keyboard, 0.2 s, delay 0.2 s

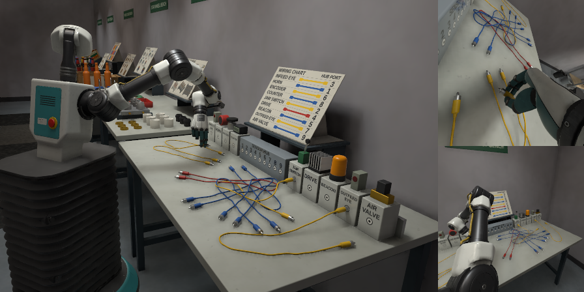R -61 449 1503, -1 100 0, 6 0 -100, 9, tips 16 36 123, 23 60 125, 6 60 124, -10 42 56, -22 41 51. Base. Camera 522, 1 29 96, 100 -3 0

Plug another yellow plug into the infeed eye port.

> a1 q1 x9
